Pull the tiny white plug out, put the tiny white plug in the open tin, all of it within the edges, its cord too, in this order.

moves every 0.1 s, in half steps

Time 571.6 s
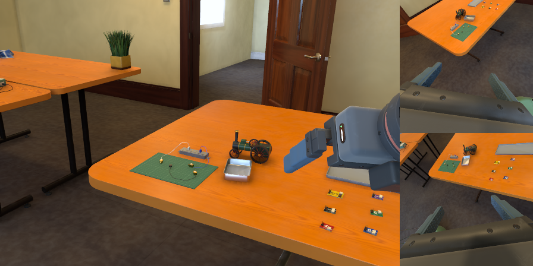C521 R544547348484564575599512511110e502589222 L368556444576560523504531405110e225597441

R497496500500500500460 L497498500
R490496515500502500460
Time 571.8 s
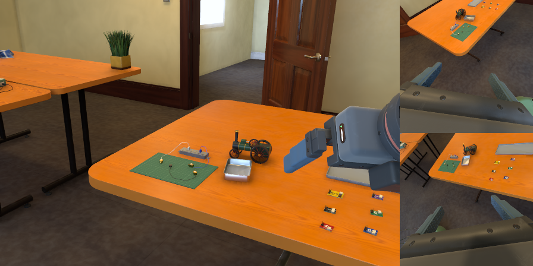C521 R544547349484564575599512510110e502589222 L368556444576561523504531405110e225597441

R479498542499504499460
R470498570497504497460
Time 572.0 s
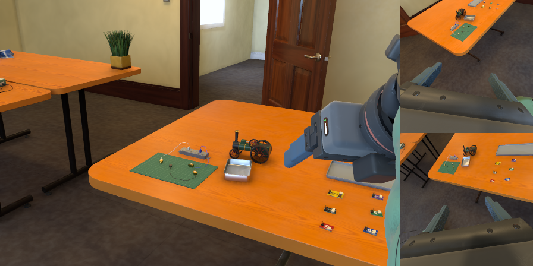C521 R542547353485565575599512509085e503588224 L368556444576561523504531405110e225597441

R464500587496506498460e524492557
R456504596497510500460e522502573
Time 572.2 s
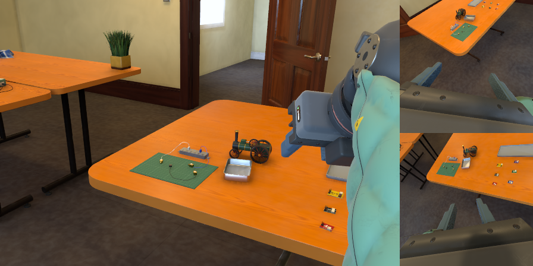C521 R539547362487566574599511507047e506587230 L368556444576561523504531405110e225597441

R456508599496510498472e520508583
R456508602496510498500
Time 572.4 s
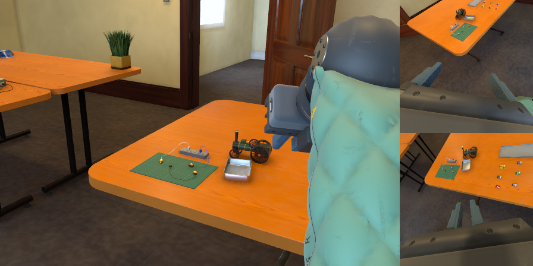C521 R533549375491568573599511502019e508587237 L368556444576561523504531405110e226597442

R456510602496512498500
R456512602496512498500
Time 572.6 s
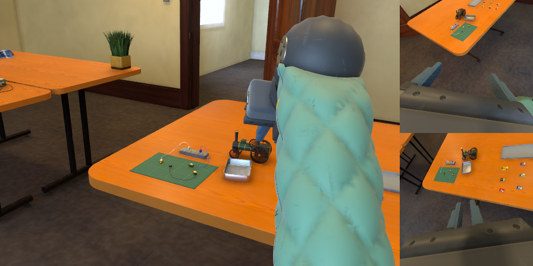C521 R530550384493569572599511499019e510588247 L368556444576561523504531405110e226597442

R456514599496512498500e506518605
R456516599494514497500e500520608
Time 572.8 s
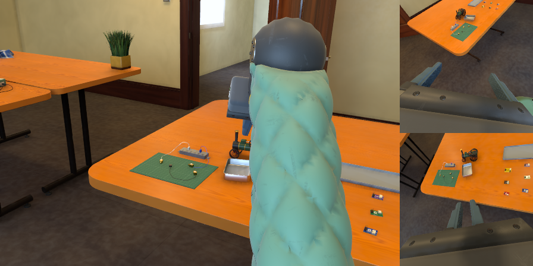C521 R526552395497570571599511494019e511589257 L368556444576561523504531405110e226597442

R458520601494514497500e497516607
R459520596494514497500e494514605
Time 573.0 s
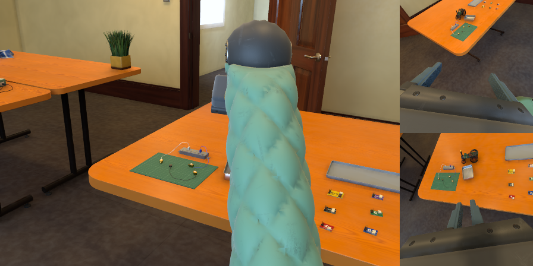C521 R522554406501572569599509489019e511590268 L368556444576561523504531405110e225597441

R461522598494514497500
R461522598494514497500
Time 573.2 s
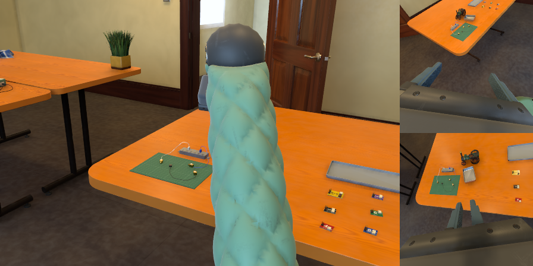C521 R516558420506574567598508482019e510591279 L367556444576561523505531405110e226597442

R461524598496514498500
R462526594496512498500
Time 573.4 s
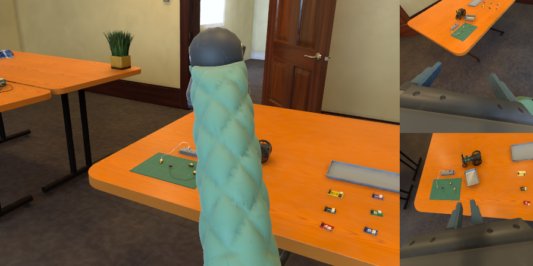C521 R512561430510575565597507477019e509592289 L367556444576561523504531405110e226597442

R462528594493512498500
R465530594493514498500e467506602
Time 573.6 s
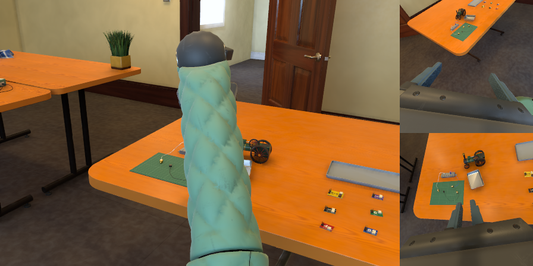C521 R508564441513577562596506472019e506592300 L367556444576561523505531405110e226597442

R463530595494514497500e463508601
R466532592494512497500
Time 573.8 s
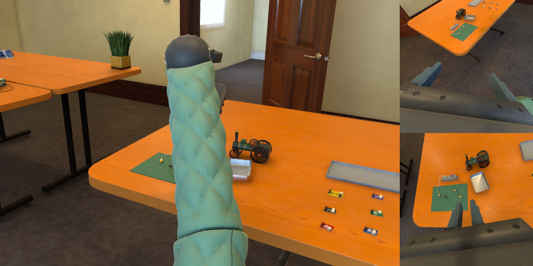C521 R505567449516578560595505468019e503592310 L367556444576561523504531405110e225597441

R466534592496512498500
R468536594496512498500
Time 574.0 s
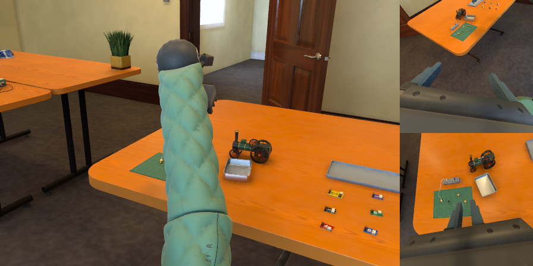C521 R501572462520580557593503463019e499592320 L367556444576561523505531405110e225597442

R469540593496512498500
R472542593496510498500
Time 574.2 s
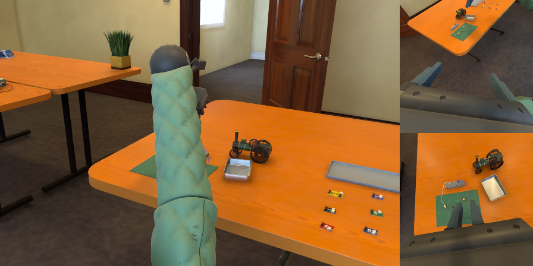C521 R498577473523581554591502459019e495591329 L367556444576561523505531405110e225597442

R475544590496510498500
R475546590499508499500e444498583
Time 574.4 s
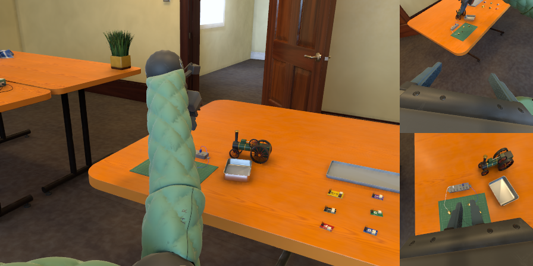C521 R495581481525582552590501457019e490590338 L367556444576561523504531405110e226597442

R478550587499506499500e441500578
R484556582499504499500
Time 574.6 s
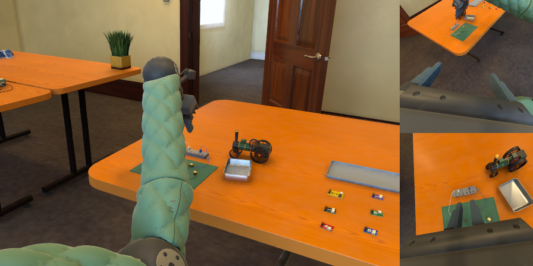C521 R493586490526582551589500455019e484590346 L367556444576561523504531405110e226597442

R489556576
R498550559e476476545
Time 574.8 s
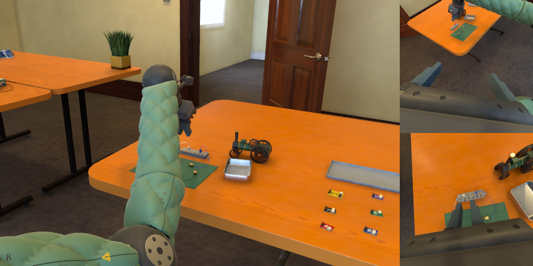C521 R491594501527582550589499454019e479589352 L367556444576561523504531405110e226597442

R506542541e489474529
R509526521e490486521
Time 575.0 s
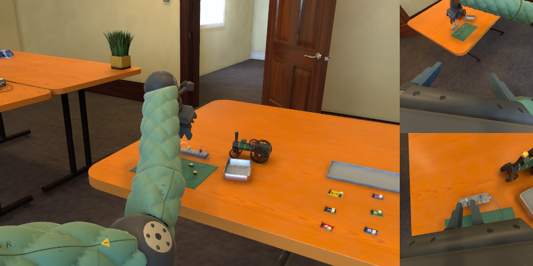C521 R492599505527582550589499454019e479586355 L367556444576560523504531405110e226597442

R503510506501500501500
hold
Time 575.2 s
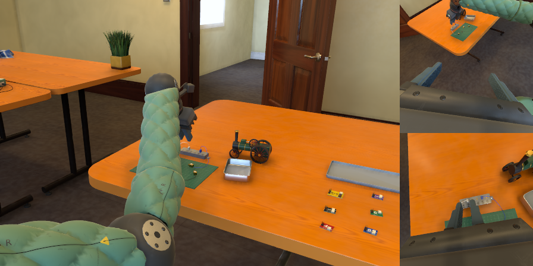C521 R492600506527582550589499454019e478586355 L367556444576560523505531405110e226597442

hold
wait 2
R502494496
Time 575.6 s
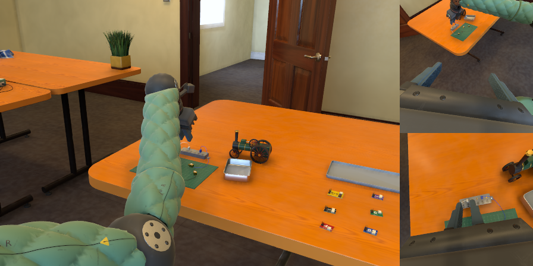C521 R492600506527582551589500454019e478586355 L367556444576560523505531405110e226597442

R503494494
R503494494
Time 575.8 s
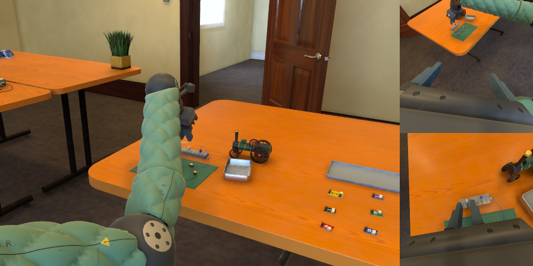C521 R493599505527582551589500453019e479586355 L367556444576560523504531405110e226597442

hold
hold
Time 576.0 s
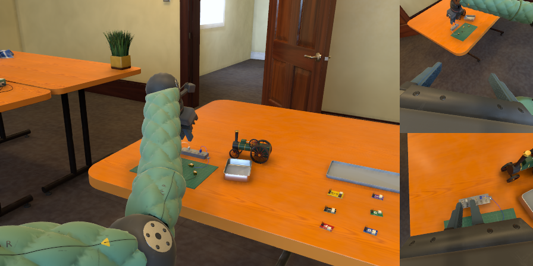C521 R493599505527582551589500454019e479586355 L367556444576560523504531405110e226597442

R503508503
R505520509
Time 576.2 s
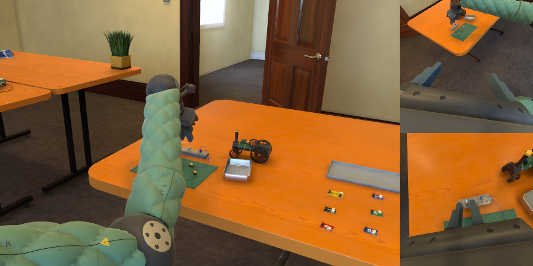C521 R493601506527582551589500454019e479586355 L367556444576560523504531405110e226597442

R507526513
R508524512
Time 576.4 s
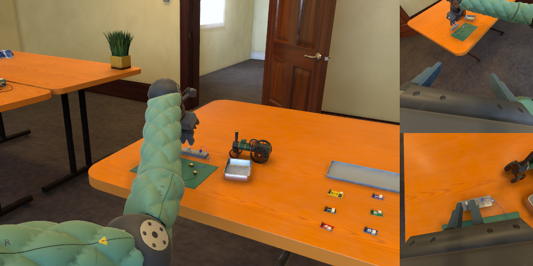C521 R494603507527582551589500454019e477587356 L367556444576560523504531405110e226597442

R507520510
R505516509
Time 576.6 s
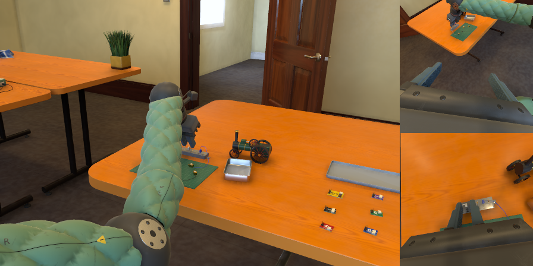C521 R495606509527582551589500454019e477587357 L367556444576560523504531405110e226597442

R504512507
R503510506
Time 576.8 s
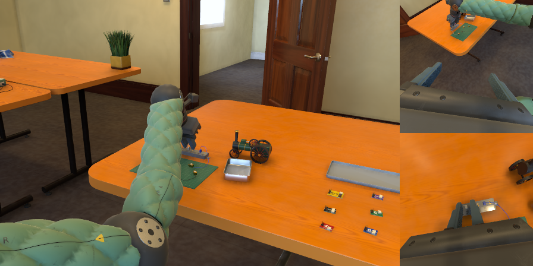C521 R495608510527582551589500454019e476587358 L367556444576560523504531405110e226597442

R501504501
hold
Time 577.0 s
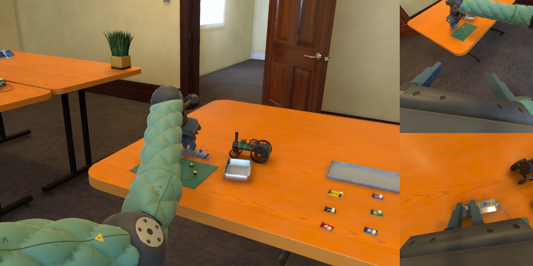C521 R495609511527582551589500454019e475587358 L367556444576560523504531405110e226597442

hold
R500496497500502500482
hold
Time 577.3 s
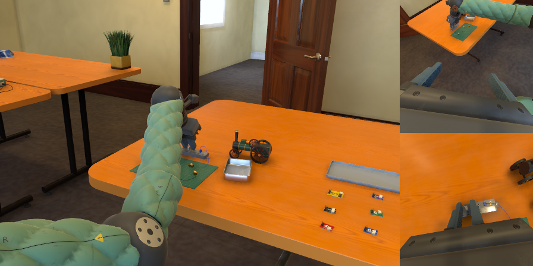C521 R495609510527582550588500453019e475587358 L367556444576560523504531405110e226597442

hold
hold
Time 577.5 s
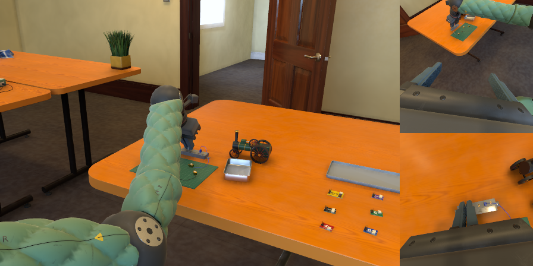C521 R495609511527582550588500453004e475587358 L367556444576560523504531405110e226597442

hold
hold
